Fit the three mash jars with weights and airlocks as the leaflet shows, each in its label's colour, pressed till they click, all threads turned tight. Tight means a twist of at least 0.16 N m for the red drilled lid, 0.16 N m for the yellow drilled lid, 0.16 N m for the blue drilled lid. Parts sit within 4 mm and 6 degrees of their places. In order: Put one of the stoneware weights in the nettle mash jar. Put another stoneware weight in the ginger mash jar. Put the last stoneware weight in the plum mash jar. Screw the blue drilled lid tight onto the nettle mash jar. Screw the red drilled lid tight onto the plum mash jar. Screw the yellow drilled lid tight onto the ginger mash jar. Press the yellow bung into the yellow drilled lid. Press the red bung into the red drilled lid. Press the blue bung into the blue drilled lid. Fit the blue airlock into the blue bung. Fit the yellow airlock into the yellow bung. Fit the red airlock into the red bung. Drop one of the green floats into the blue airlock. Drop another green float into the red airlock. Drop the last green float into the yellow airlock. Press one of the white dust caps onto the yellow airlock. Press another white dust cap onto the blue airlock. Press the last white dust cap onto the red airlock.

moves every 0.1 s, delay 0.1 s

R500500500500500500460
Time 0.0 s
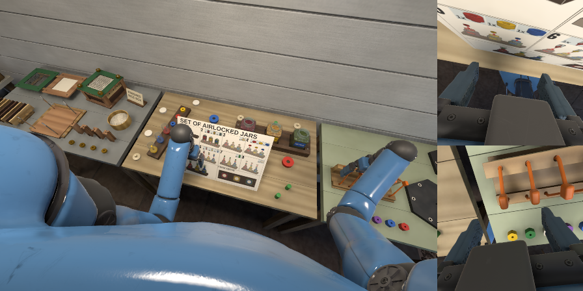C560 R648688318500600500597500476094e590640264 L467688336500600500597500476094e450654261

R502497499501501500460 L497497502502499500500
R506491497502502499460 L491493505505497499500
R512484495504503499460 L483487509509495498500
R517476493507505498460 L476481513513492498500
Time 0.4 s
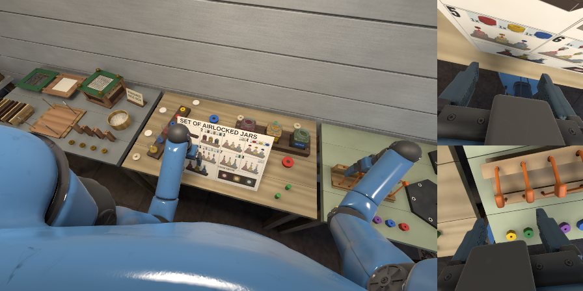C560 R651685317501600503596500473064e591639263 L463685338501600508598500480094e450654259

R518475492507505498470 L470473517515490498500
R515481493505504498500 L464467520517488498500
R509489496503503499500 L460464521518487499500
R503496500 L459463522517487500500
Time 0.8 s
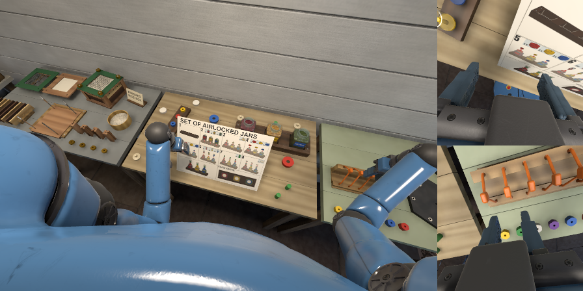C560 R657677314504599511594500467034e593639261 L450673346502595530600500495094e449654257

L459463522517487501500
L459463521517487502500
L461464519516488503500
R500499499 L464467517515489503500
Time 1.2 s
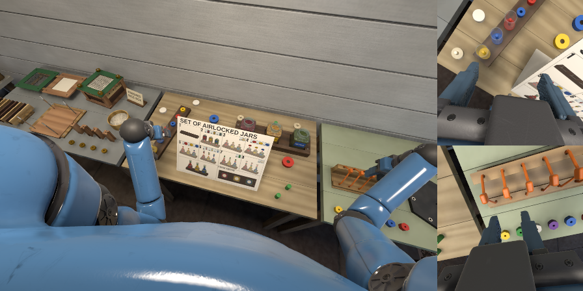C560 R658676314504599512594500467034e594639261 L431657355492585553599500515094e449654259

L471474513512491503500
L479480510508493503500
L488488506505496502500
hold
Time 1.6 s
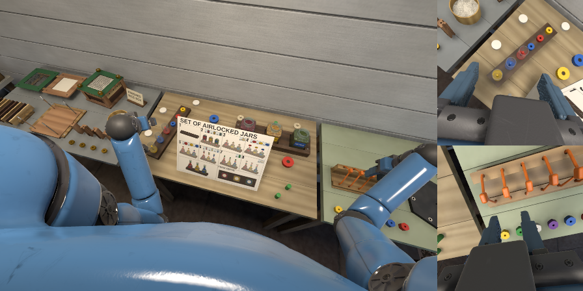C560 R658676314504599512594500467034e594639261 L420646360482575564596500527094e447654264

hold
L500500500
hold
B501500501
B504500505
B509501513
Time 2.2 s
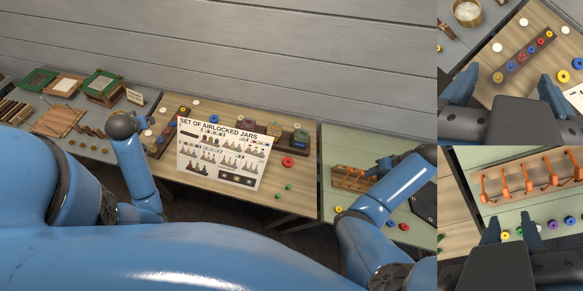C560 R658676314504599512594500467034e594639261 L419646361482574564596500527094e447654264

B516502523
B522502531
B527503538
B530504543
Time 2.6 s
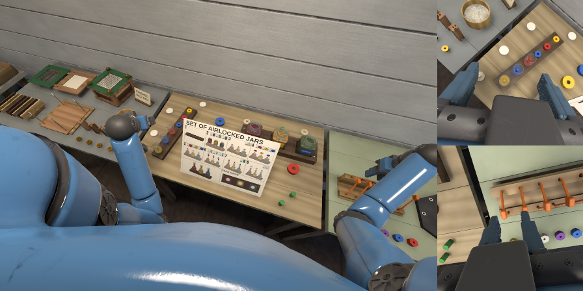C559 R658676315504599512594500467034e594639262 L419646361482574565596500527094e447654265

B532504546
B533504548
B533504548
B532504546
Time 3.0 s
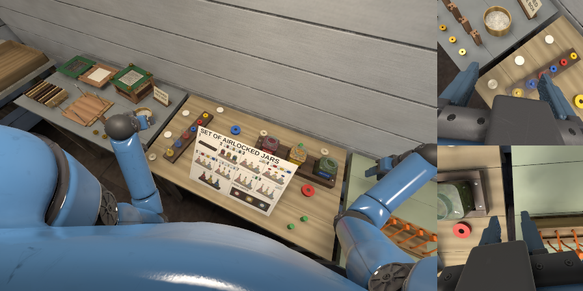C560 R658676314504599512594500467034e594639261 L419646361482574564596500527094e447654264

B530503543
B527503538
B522502532
B516502524
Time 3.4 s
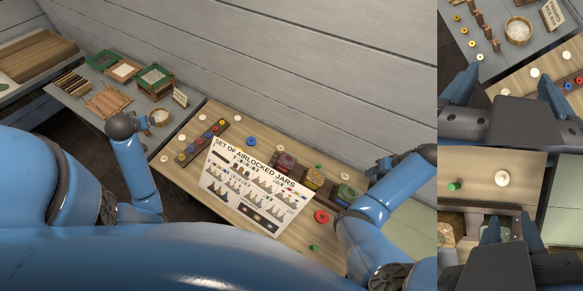C560 R658676314504599511594500467034e594639260 L419646360482574564596500527094e447654263

B510501516
hold
hold
hold
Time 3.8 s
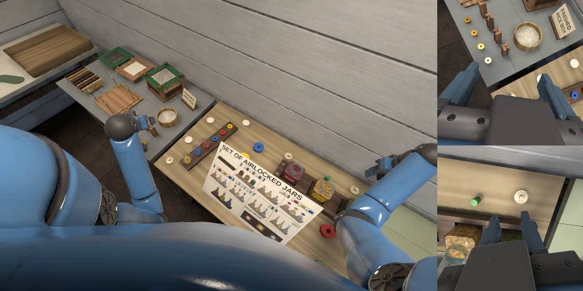C560 R658676314504599511594500467034e594639260 L420646360482574564596500527094e447654263

hold
hold
hold
hold
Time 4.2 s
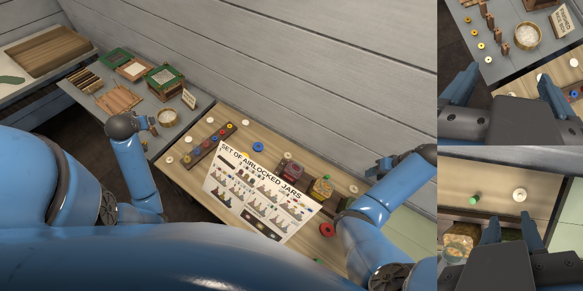C560 R658676314504599512594500467034e594639261 L419646361482574565596500527094e447654264

hold
hold
hold
R501505499499503500500
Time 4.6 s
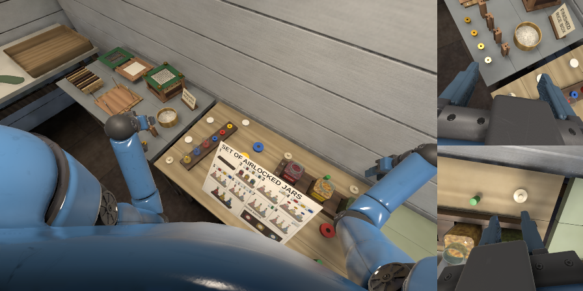C560 R658676314504599512594500467034e594639261 L419646361482574564596500527094e447654264

R503511499499508500500
R504518499498513501500
R506525498497517502500
R508531497497522502500
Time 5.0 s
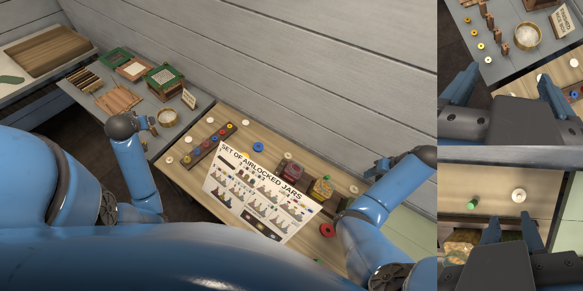C560 R659681314504599509590500456034e594639261 L419646361482574564596500527094e447654264

R509535497496525502500
R508534497496523503500
R507529498498521503500
R505522498499516502500
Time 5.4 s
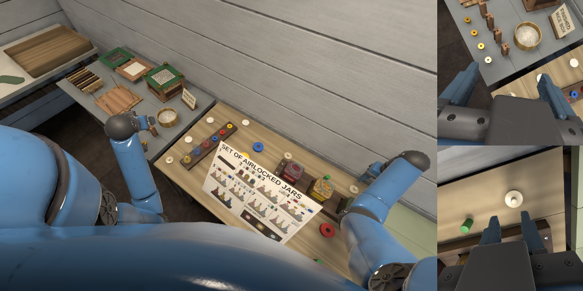C560 R662696313502600502569500428034e597636264 L419646361482574564596500527094e447654264

R503515499499511501500
R501507499499506500500
R500501500
hold
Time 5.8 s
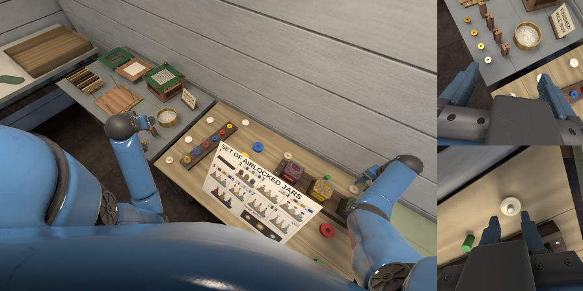C560 R664703312500600500555500416034e600633265 L419646361482574564596500527094e447654264

hold
R500508500
R500516499
R500519499
